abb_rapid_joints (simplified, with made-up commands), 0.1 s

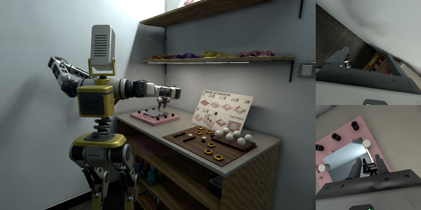R joints 74 45 -77 67 -96 58 -11, 633 -283 87, 43 25 -87, 51 -86 1, 40. L joints 139 44 -144 122 -84 74 -48, 393 286 168, 12 32 -94, 94 -34 0, 110. Torso joints 386. Base. Camera -1018 -482 493, 96 14 -22, 14 -99 -1
T_ROB_R: MoveAbsJ [74.4,45.0,-76.7,67.1,-95.7,58.2,-11.4], v10, fine, tool0;
T_ROB_R: g_MoveTo 40.3;
T_ROB_L: MoveAbsJ [138.7,44.2,-144.1,121.9,-84.2,74.1,-47.9], v10, fine, tool0;
T_ROB_L: g_MoveTo 110.0;
Set_torso [385.6];
Set_base [0.0,0.0,0.0];

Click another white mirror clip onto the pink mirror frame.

T_ROB_R: MoveAbsJ [73.8,55.3,-78.2,78.5,-91.9,58.7,-13.7], v500, fine, tool0;
T_ROB_L: MoveAbsJ [138.7,44.1,-144.1,121.9,-84.2,74.1,-47.9], v10, fine, tool0;
